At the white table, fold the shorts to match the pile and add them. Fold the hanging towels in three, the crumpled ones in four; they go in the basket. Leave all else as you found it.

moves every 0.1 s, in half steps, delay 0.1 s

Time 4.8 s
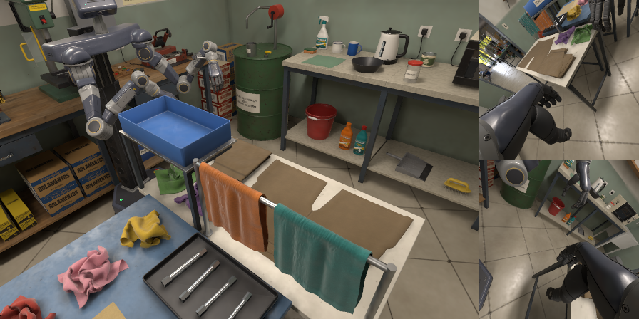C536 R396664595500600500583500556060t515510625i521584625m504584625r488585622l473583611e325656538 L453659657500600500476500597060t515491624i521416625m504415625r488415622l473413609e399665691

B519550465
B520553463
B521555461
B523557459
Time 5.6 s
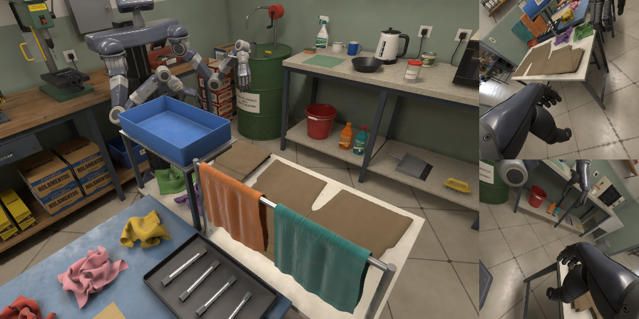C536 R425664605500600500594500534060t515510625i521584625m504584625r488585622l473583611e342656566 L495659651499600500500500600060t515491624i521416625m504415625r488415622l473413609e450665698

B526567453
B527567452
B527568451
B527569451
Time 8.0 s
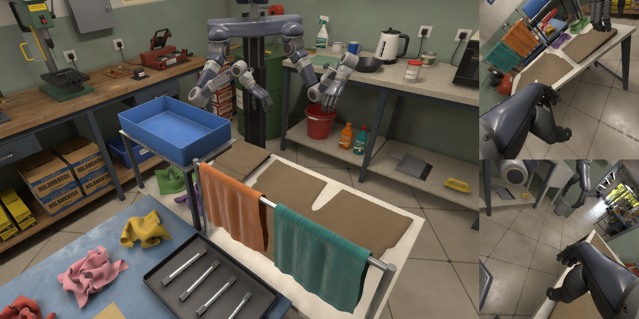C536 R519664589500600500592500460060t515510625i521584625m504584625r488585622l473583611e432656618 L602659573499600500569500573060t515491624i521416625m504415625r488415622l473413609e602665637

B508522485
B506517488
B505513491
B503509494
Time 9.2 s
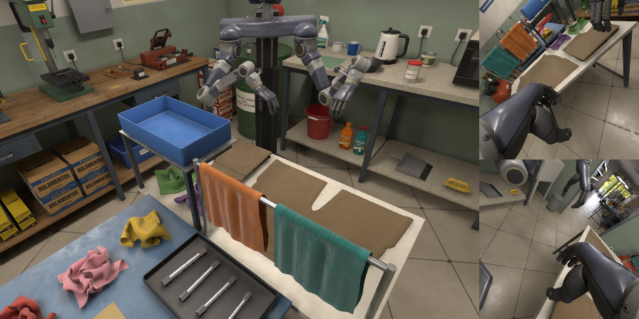C536 R526664582500600500587500451060t515510625i521584625m504584625r488585622l473583611e444656620 L607659558500600500576500565060t515491624i521416625m504415625r488415622l473413609e615665622

B514535468
B516539464
B517543460
B519546457
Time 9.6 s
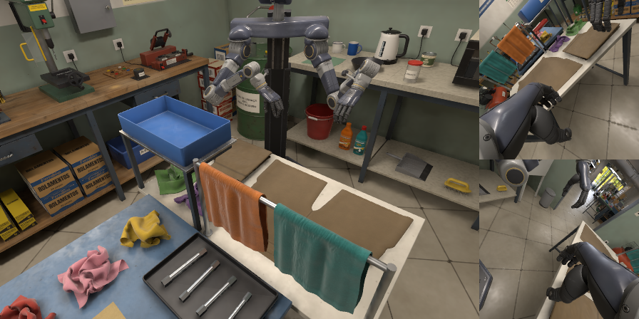C536 R532664576500600500582500442060t515510625i521584625m504584625r488585622l473583611e453656621 L610659544500600500582500557060t515491624i521416625m504415625r488415622l473413609e623665607

B520550453
B522554450
B523557447
B525559445
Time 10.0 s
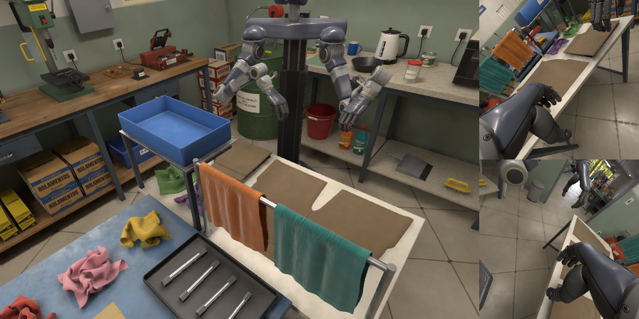C536 R538664566500600500572500431060t515510625i521584625m504584625r488585622l473583611e466656622 L610659523500600500590500544060t515491624i521416625m504415625r488415622l473413609e633665584

B526561443
B527563441
B527565439
B528566438
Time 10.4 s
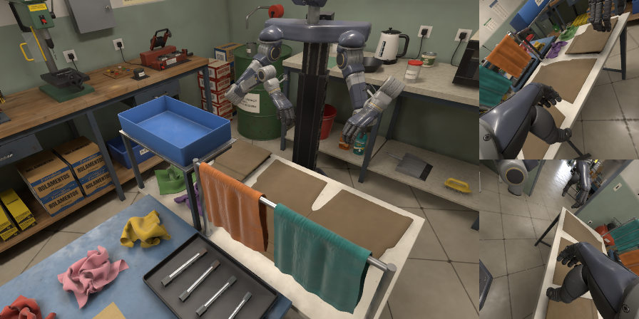C536 R543664552500600500559500419060t515510625i521584625m504584625r488585622l473583611e483656621 L607659497500600500596500528060t515491624i521416625m504415625r488415622l473413609e640665554

B528567437
B529567437
B529567437
B529567437
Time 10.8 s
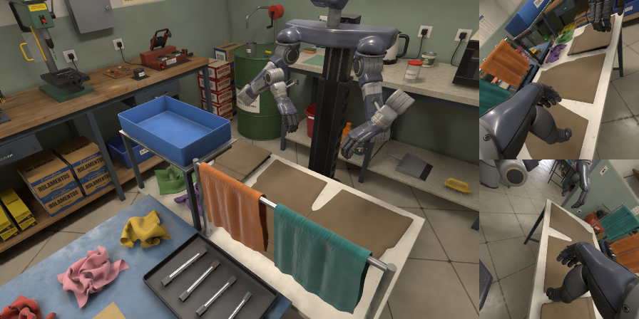C536 R547664537500600500542500409060t515510625i521584625m504584625r488585622l473583611e500656616 L599659471500600500600500509060t515491624i521416625m504415625r488415622l473413609e641665521

B528567437
B527566438
B527564440
B526562442
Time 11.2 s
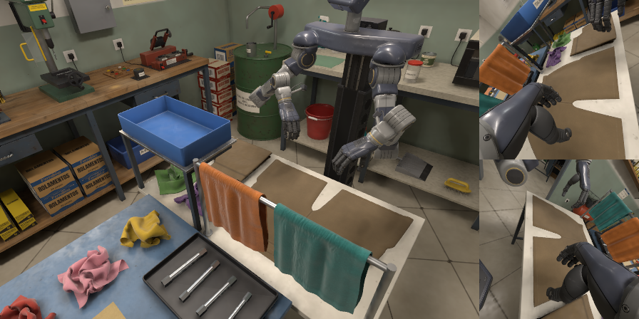C536 R547664522500600500524500403060t515510625i521584625m504584625r488585622l473583611e516656609 L585659447500600501599500490060t515491624i521416625m504415625r488415622l473413609e637665488

B525560444
B524558446
B523555448
B521552451
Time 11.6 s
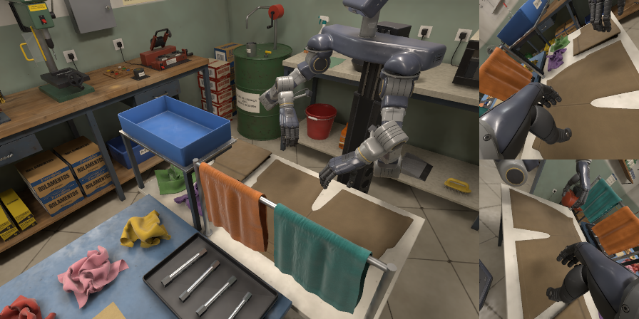C536 R544664509500600500507500400060t515510625i521584625m504584625r488585622l473583611e529656599 L569659428500600501596500473060t515491624i521416625m504415625r488415622l473413609e627665459

B520549455
B518545459
B516541462
B514537465
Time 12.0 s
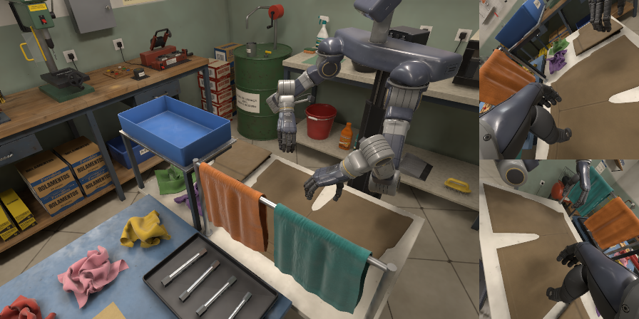C536 R541664498500600500494500400060t515510625i521584625m504584625r488585622l473583611e538656589 L555659415500600501592500460060t515491624i521416625m504415625r488415622l473413609e615665437

B513533469
B511528474
B509523479
B507518483
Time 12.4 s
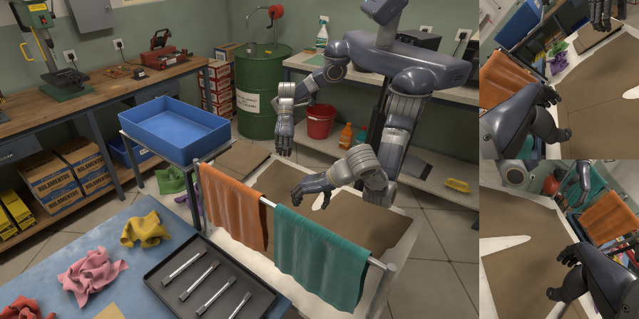C536 R538664492500600500485500401060t515510625i521584625m504584625r488585622l473583611e544656583 L544659408500600501588500452060t515491624i521416625m504415625r488415622l473413609e606665424

B505514488
B503509493
hold
hold
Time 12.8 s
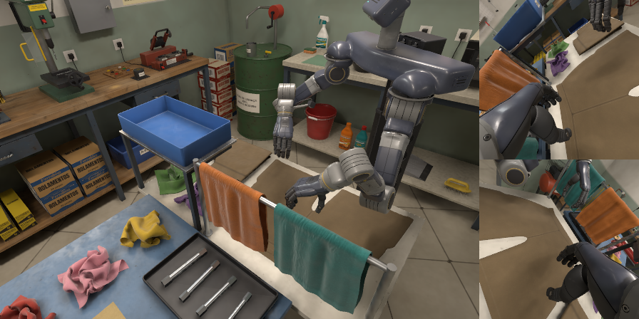C536 R536664489500600500482500402060t515510625i521584625m504584625r488585622l473583611e546656579 L540659405500600501586500449060t515491624i521416625m504415625r488415622l473413609e602665418

hold
hold
hold
hold
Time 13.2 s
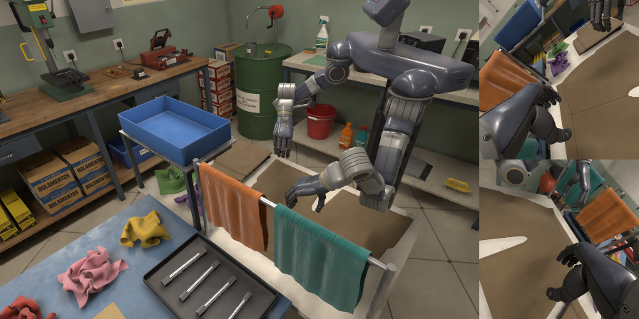C536 R536664490500600500482500402060t515510625i521584625m504584625r488585622l473583611e546656579 L540659406500600501586500449060t515491624i521416625m504415625r488415622l473413609e602665418

R502494501 L502494501
R503480502e500482500 L503480502e500482500
R503464502e502464501 L502464504e500464500
R502456501e500456500 L502454501e498454499
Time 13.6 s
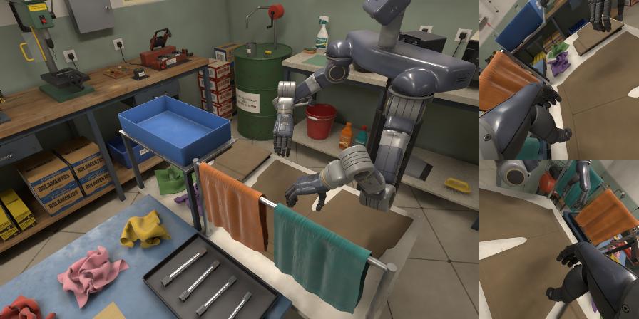C536 R536661490500600500482500402060t515510625i521584625m504584625r488585622l473583611e545654579 L540656405500600501586500449060t515491624i521416625m504415625r488415622l473413609e601663418

R502456501e498458499 L502454501e497456498
R502460501e500460500 L502460501e499460502
R500474503e503472502 L502474501e502470504
R500490503
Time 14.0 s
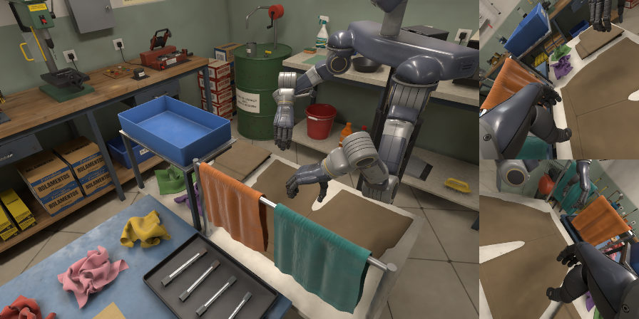C536 R536652490500600500482500402060t515510625i521584625m504584625r488585622l473583611e545645579 L540647405500600501586500449060t515491624i521416625m504415625r488415622l473413609e601654418

hold
L500498503
hold
hold
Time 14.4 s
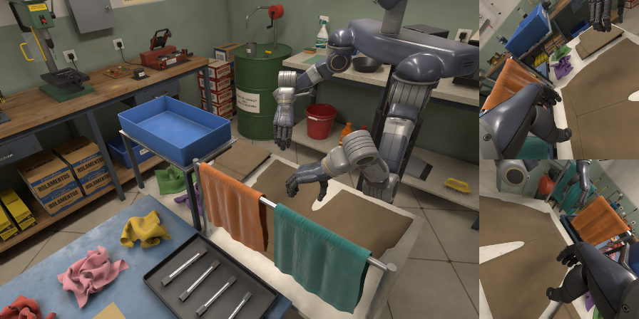C536 R536652490500600500482500402060t515510625i521584625m504584625r488585622l473583611e546643579 L540647405500600501586500449060t515491624i521416625m504415625r488415622l473413609e602652418

R520502497500496500500 L505500496
R537506493500492500500 L507502490500502500500e511498491
R555512485500488500500 L511506485e518498486
R566516481497484500500 L511510481499502502500e519498487
